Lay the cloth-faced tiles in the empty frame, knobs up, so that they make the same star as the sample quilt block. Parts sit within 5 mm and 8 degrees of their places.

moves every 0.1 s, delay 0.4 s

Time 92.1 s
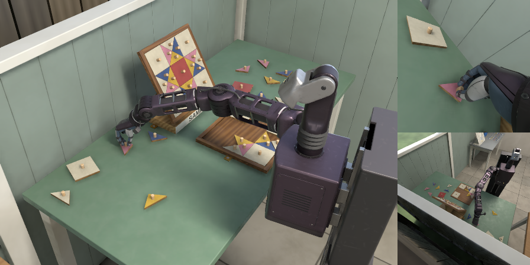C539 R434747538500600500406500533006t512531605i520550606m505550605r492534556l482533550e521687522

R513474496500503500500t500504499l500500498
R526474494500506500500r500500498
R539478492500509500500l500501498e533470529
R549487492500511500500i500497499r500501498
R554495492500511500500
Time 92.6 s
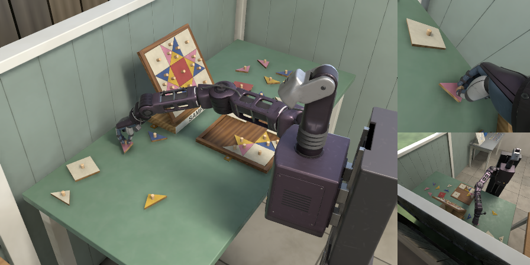C539 R435742538500600500406500534005t513532604i520550606m505550605r492534553l482533548e524682527

R556499494500511499500t500506498m500497498l500500499
R556499496499511499500r499500499
R556499499499511499500
R557500502500511499500e544498515
R555500505500510499500
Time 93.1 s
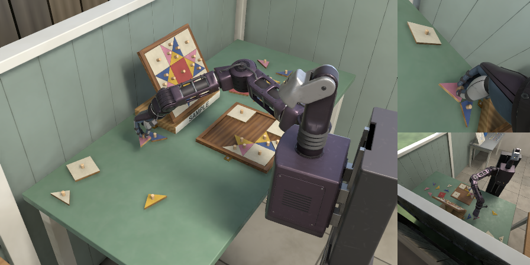C539 R458734535499600501413499549005t513532605i520550605m505550605r492535551l482534546e544672541

R556500507500511499500
R556500511500511499500
R554500513500511499500
R553500516500511499500
R553500519499511499500
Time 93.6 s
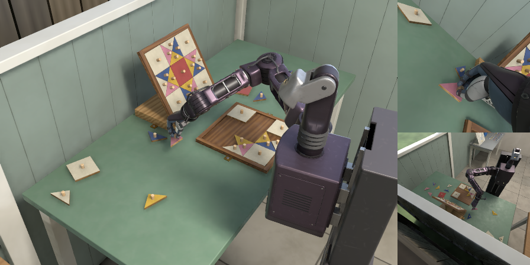C539 R486734536499600500424499565005t513532604i520550605m505550605r491535550l482534545e567673549

R551500523499510499500
R550500525500511499500
R548500527501511499500
R547500529500511499500
R545500532500511499500
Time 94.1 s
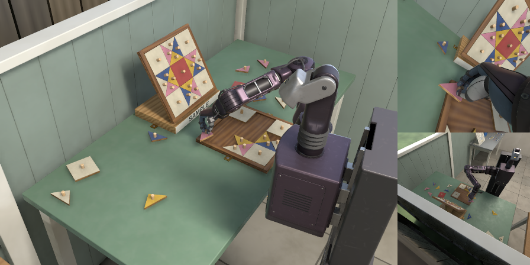C539 R514734545499600500438500579005t513532604i520550605m505550605r491535550l482534545e595678548

R543500534500511500500e536511479
R542500536500511499500e531512480
R539500536500510499500e523510483
R534502534501511500500e516507487
R527505528501511500500
